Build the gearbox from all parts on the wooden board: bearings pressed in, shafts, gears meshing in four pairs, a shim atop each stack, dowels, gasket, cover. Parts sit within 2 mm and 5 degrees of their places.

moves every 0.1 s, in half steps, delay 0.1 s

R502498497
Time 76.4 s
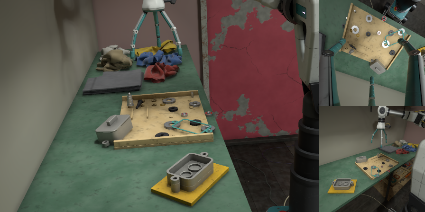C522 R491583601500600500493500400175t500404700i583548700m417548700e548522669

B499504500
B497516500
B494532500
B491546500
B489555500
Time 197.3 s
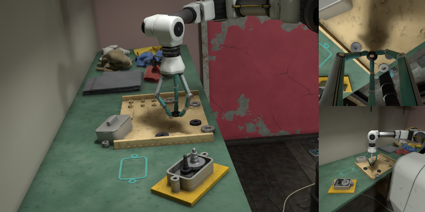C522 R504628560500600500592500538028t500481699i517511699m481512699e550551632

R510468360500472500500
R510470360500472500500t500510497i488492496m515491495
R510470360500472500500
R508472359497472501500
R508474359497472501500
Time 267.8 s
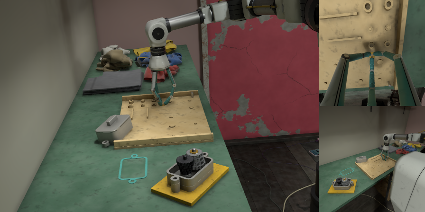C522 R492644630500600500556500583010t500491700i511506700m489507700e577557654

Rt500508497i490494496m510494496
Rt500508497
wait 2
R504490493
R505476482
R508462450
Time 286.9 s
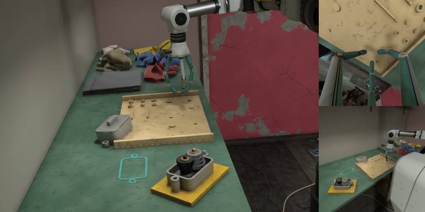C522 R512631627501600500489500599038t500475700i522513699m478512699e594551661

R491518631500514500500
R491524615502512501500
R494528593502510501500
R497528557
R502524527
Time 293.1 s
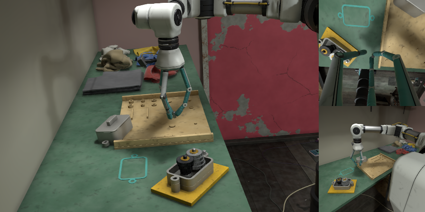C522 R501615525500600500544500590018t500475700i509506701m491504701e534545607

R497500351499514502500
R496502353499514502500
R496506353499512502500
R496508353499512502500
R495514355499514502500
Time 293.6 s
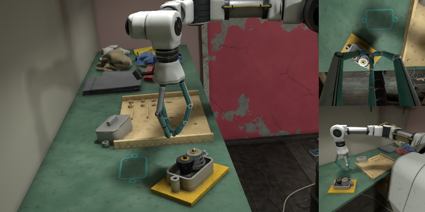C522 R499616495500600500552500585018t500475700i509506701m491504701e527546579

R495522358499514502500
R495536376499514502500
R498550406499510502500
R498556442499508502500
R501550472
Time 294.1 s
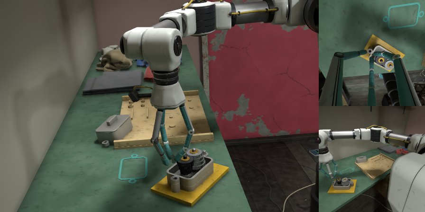C522 R498624471500600500560500580018t500475700i509506701m491504701e527550556

R504534490
R501516498
hold
hold
hold
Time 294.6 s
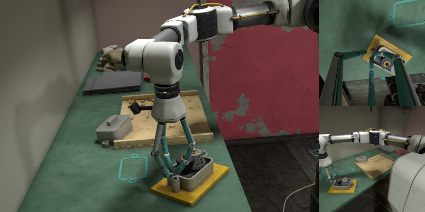C522 R498629470500600500560500580018t500475700i509506701m491504701e527552555

hold
hold
R503498499
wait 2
R505502503500500507500
R508508503499500513500
R508514503499500513500
R507518500
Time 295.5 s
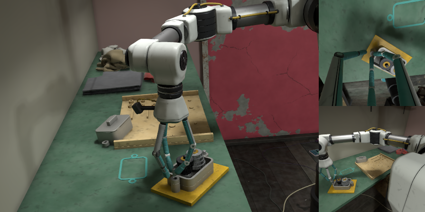C522 R498630471494600499560504580018t500475700i509506701m491504701e527552557

R503520499
R503520499
R501514498
hold
Rm505499499
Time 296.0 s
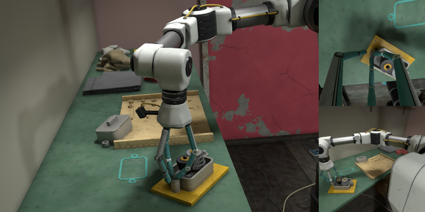C522 R498633471493600499560505580018t500475700i510506701m491504700e527553557

Ri493499498
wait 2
Ri497500499m503500499
R501504498500502500500i499500500m500500501
Rt500499500i501501500m499501500
R501502498500500500500t500498500i501501500m498501500
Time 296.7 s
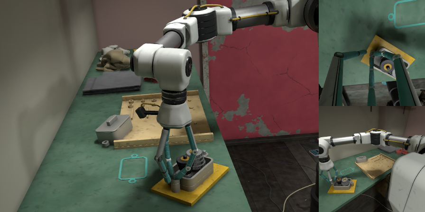C522 R498633471494600499561505579018t500475700i511506701m491504700e527553557

R501500498t500497500i502502500m497502500
R503496499t500496500i503502500m496502500
R503482499t500492500i512507500m488508500
R503464502502502501500t500488500i518511499m478514499
R497444512500512500500t500485500i519511499m478514499
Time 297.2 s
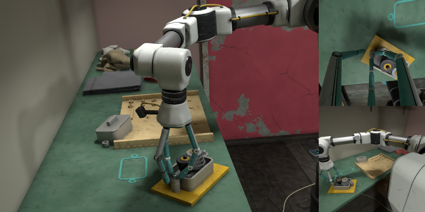C522 R498631471494600499560505580042t500465700i521513700m479511700e527552558

R487436528500526500500t500483500i516509499m483511500
R471446550499538497500t500483500i514508500m487508501
R458466566499544497500t500483500i515508500m487508501
R451490578498548496500t500484500i515508500m486508500
R449506581498548496500t500490500
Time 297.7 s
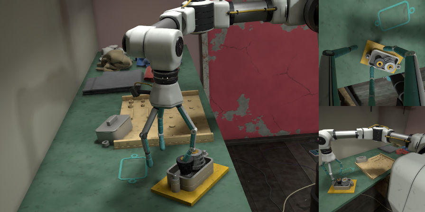C522 R492622481495600500578504562100t500438700i546527700m453527700e526548566

R447520580499548497500t500497500
R448528578500548496500t500502500
R449536574500548496500t500504500
R451540573500548496500t500505500
R451544571499548497500t500505500
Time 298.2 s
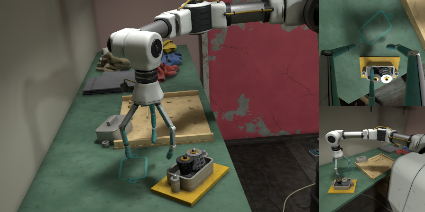C522 R481629500498600500596502529107t500438700i551529700m449530700e526551576

R455550568499548497500
R460556560499544497500
R467560548499538497500
R478552531500526500500
R489540514
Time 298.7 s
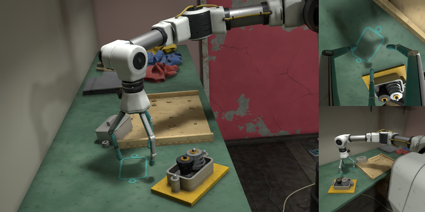C522 R474640510501600500600499503105t500441700i551529700m449530700e527558581

R498522503
hold
hold
hold
R499508497500498500500
R498518496
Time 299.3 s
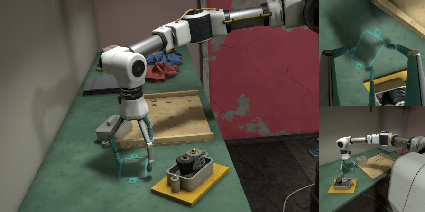C522 R473643511500600500600500501105t500441700i551529700m449530700e527559581

R498522496
R499518497
R501510498
hold
hold
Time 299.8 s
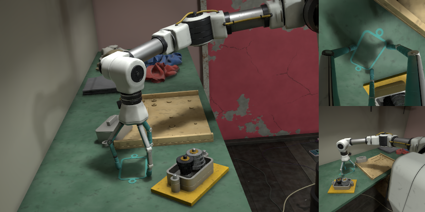C522 R472646511500600500600500501106t500441700i551529699m449530700e528561580

R503502499502500501500
hold
R504502498
R502502497502500501500
Rt500500499i501501500
hold
R503502499
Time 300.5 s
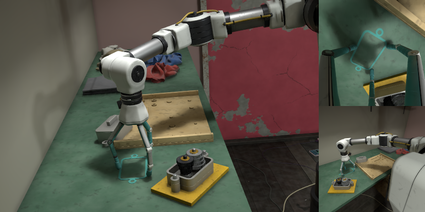C522 R472646510499600500600501502106t500441699i552530699m449530699e528561580

hold
Rt500500501
R503504499500500500500
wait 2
Ri499500500m499500500
hold
R503504499500500500500
hold
Rt500502499i497498500m502498500
Rt500508499i492496500m508496500
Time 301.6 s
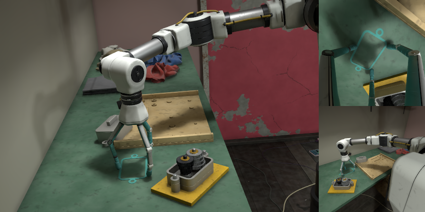C522 R472646510500600500600500502105t500441700i552530699m449529699e528561580

Rt500512500i489494500m511494500
Rt500512501i489494501m511494501
Rt500505500i495496500m504497500
Rt500508500i492493500m507494500
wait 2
R503490499
R505476496500502500500
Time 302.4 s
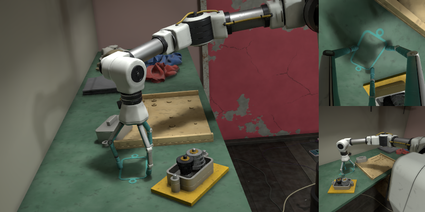C522 R473646510500600500600500502094t500445700i545528699m455528700e528561580

R520448487500512500500
R539422475500524500500
R563408459500534500500e497448505
R582408448500542500500
R598416439500546500500
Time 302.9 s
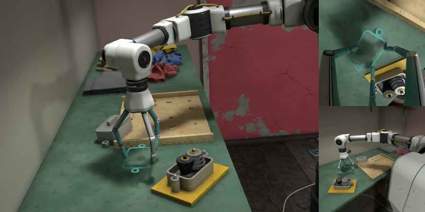C522 R481632505499600500599501485092t500445700i543528699m457528700e527553582

R606424432501548498500
R612434431501548498500
R614444428501548498500
R613462429501546498500
R603484435500542500500
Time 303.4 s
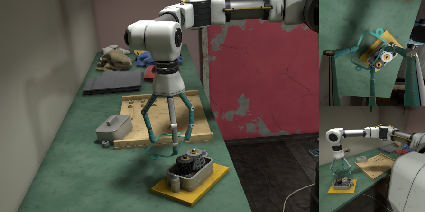C522 R503619491499600500588501453092t500445700i542528699m458528700e527546577

R576520451500532500500
R548548469498520499500
R523560486499510497500
R509554494
R504536498
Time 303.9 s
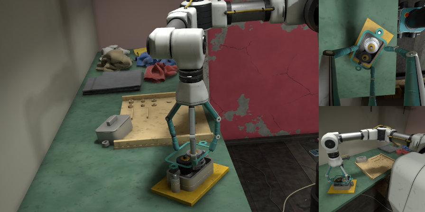C522 R513628484500600500580500440092t500445700i542528699m458528700e526550572

hold
hold
hold
hold
R502502497
R502506497498500499500
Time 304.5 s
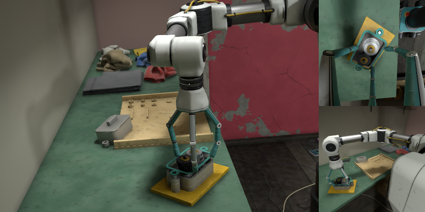C522 R513630484500600500580500440092t500445700i542528699m458528700e526552572

R502512497
R504514498
R503514499
R503514499
hold
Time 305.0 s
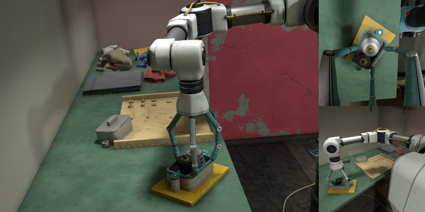C522 R513632484501600499580499440092t500445700i542528699m457528700e526553573

R501504498
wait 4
Rt500503500i502497500m498497500
Rt500493500i512503500m489503500
Rt500486500i518507500m482507500
Rt500485500i517508500m483508500
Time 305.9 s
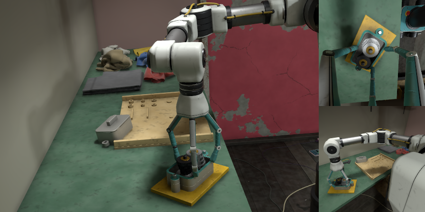C522 R513633484500600499580499440108t500438700i552530700m448530700e526554572

Rt500489500i509505500
Rt500497500m497501500
Rt500501500
hold
R502496497
R502492497
R501480498
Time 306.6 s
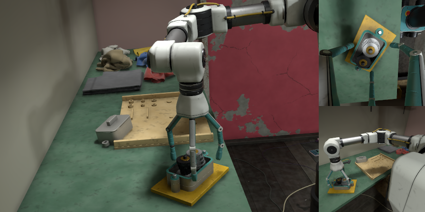C522 R513633484501600499580499440127t500430700i561535700m439535700e526554572

R499466502
R486452519500498500500
R470444540501496498500
R447448566501494498500
R432456585500492496500
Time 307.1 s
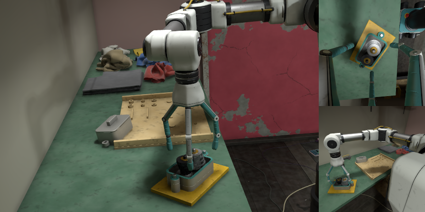C522 R507623491501600499581499442127t500430700i561535700m439535700e527549577

R422468597500492496500
R417474602500492496500
R416480603500490496500
R416484603500490496500
R416488603500490496500
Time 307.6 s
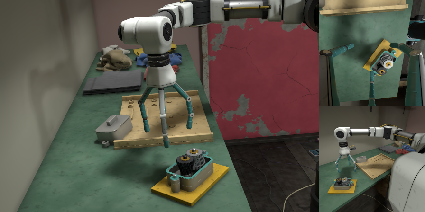C522 R492619511505600499585495447127t500430700i561535700m439535700e529547591

R418490604500490496500
R418492604500492496500
R418494604500492496500
R416498603500492496500
R415500605502490497500
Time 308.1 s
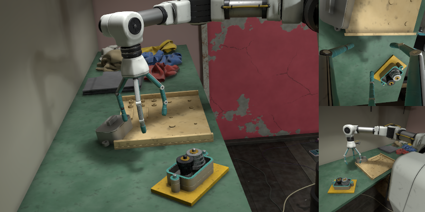C522 R475618533509600499587492452127t500430700i561535700m439535700e531547598

R416502603502490497500
R418504604502490497500
R421508604502490497500
R422514602501492498500
R432522589501492498500
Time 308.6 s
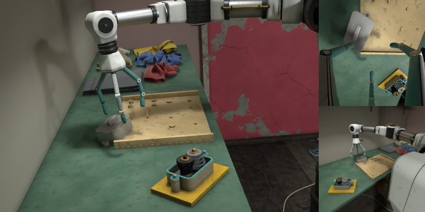C522 R458620555513599500590488459127t500430700i561535700m439535700e530548595

R448528571501494498500
R471530543
R489526521502498501500
R501516506
hold
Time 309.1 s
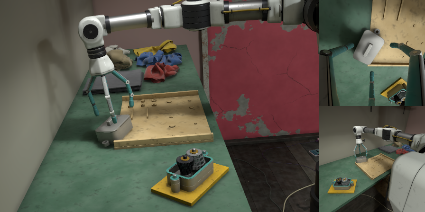C522 R451625565514599500591487461127t500430700i561535700m439535700e528550588

R504500498
hold
hold
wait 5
R507512497
R508528498
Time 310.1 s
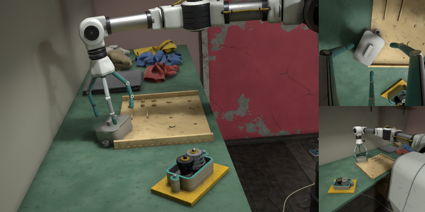C522 R451626565513599500591488461127t500430700i561535700m439535700e528551588

R510544499
R510550499
R508544498
R508530498
R507516497
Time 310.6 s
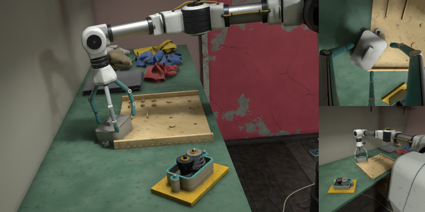C522 R452635565514599500591488461127t500430700i561535700m439535700e529555590

hold
R504500498
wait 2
Rt500504500i496498500m504498500
hold
Rt500504500i496498500
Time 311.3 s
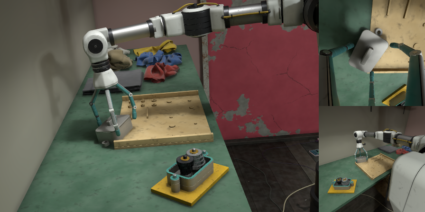C522 R452636565513599500591488461123t500432700i559534700m441534700e529556590

Rt500504500i496497500m504498500
Rt500504500m504498500
Rt500505500i496497500m504498500
Rt500499500i496498500m504498500
Rt500499500i496498500m504497500
Ri496497500
Ri496497500m499500500
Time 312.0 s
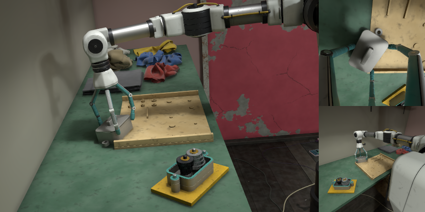C522 R452636565514599500591488461110t500435700i551530700m449530700e529556590

Ri496497500
Rt500502500i499499500m501499500
Rt500509500i491494500m511493500
Rt500516500i483489499m519488499
Rt500519500i478485498m522486498
Rt500519499i485486498m514487498
R502490497t500526499i488483498m511484498
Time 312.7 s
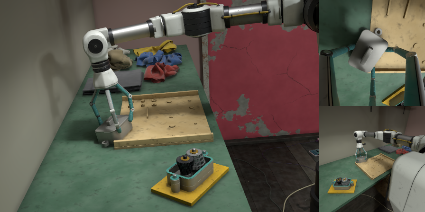C522 R452636565514599500591488461093t500437699i538528699m461528699e529556590

R502478497t500523499i491482498m507484498
R509456486i492481498m507482498
R520432468501504503500
R540422445500506504500i494481498m506482498
R558420423501508506500i495481498m505483498
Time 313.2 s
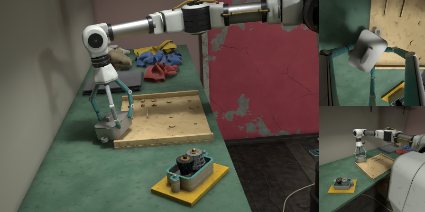C522 R455627559512599500591489459093t500435699i539526699m461526699e529552593

R571428405500508504500
R579438396500510504500i496481498m503483499
R584448392500510504500
R587456392500510504500
R587460392500508504500
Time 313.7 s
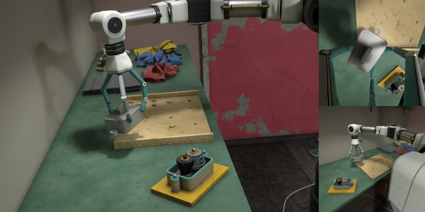C522 R471616538508600500588493453093t500435699i539525699m461526699e531546599

R588462390500508504500
R590466391501510503500
R590470391501510503500
R590474391501510503500
R590476391500508504500
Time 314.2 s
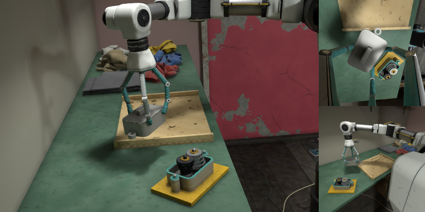C522 R487611518505600500585495448093t500435699i539525699m461526699e530544594

R591480389501508506500
R591482389501508506500
R589486388501510506500
R588492390500510504500
R583500398500508504500e494490427
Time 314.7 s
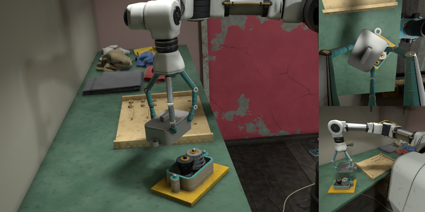C522 R504609495502600500582499442093t500435699i539525699m461526699e527541581

R574510412500506504500
R554516437
R532522464499504502500
R514518485
R505510496
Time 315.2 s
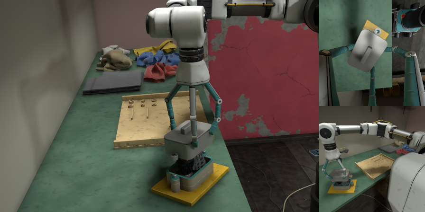C522 R514613483500600500580500439093t500435699i539525699m461526699e526542571

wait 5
R501496498
hold
hold
R501500498
R502506501499500502500
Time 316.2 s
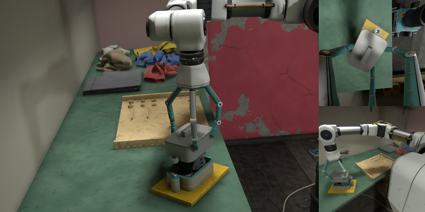C522 R514614483500600499580500439093t500435699i539525699m461526699e526542571

R502524501
R502542501
R503552499
R501552498
R501542498i495482498m502483499
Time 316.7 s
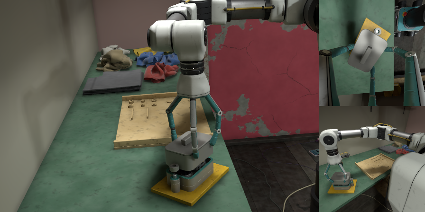C522 R514622483500600499580499439093t500435699i539525699m461526699e526547572

R501532498
R501518498
hold
hold
R501496498
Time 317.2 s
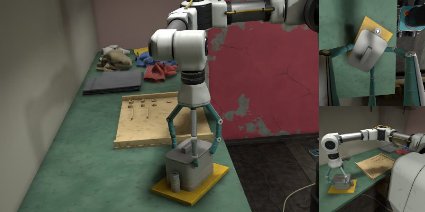C522 R514626483499600499580500439093t500434699i539525699m460525700e526549572

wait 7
Rt501524500i494486499m504488499
Rt500512500i498493499m501493499
Rt500499500i501500500m499500500
Ri501500500m499500500
Rt500498500i502500500m498500500
Rt500499500i503500500m497500500
Rt500497500i504501500m496501500
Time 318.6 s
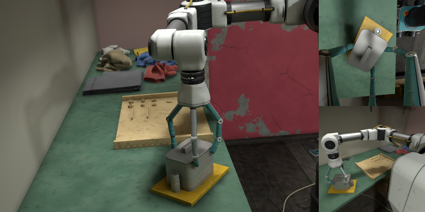C522 R514626483499600499580500439098t500431698i540527699m459527700e526549572

Rt500492500i514506500m486506500
Rt500490501i523510500m478510500
Rt500494501i517508500m484508500
Rt500500501i508503500m493503500
R504500498t500504500
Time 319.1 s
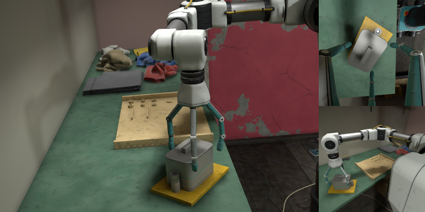C522 R514626483499600499580500439134t500422700i561536699m438536700e526549572

Rt500505500
R503494499t500505500
R501480498t500504500
R501456498
R501428498
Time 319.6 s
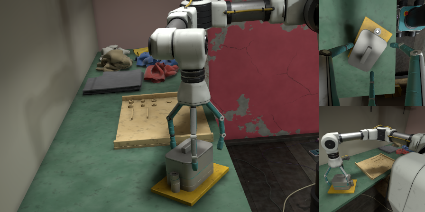C522 R514623483499600499580500439129t500429699i561536699m439536700e526547572

R501414498
R504414498
R504438498
R504464498
hold
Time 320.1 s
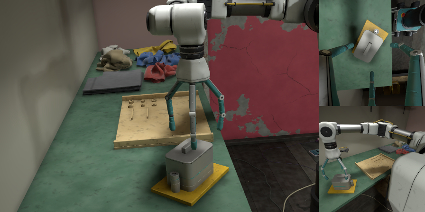C522 R514609483499600499580500439129t500429699i561536699m439536700e527540572

hold
R501498498
hold
hold
hold
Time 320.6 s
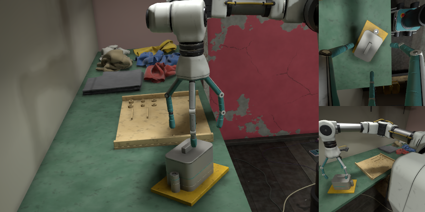C522 R514608483499600499580500439129t500429699i561536699m439536700e527540572

hold
hold
hold
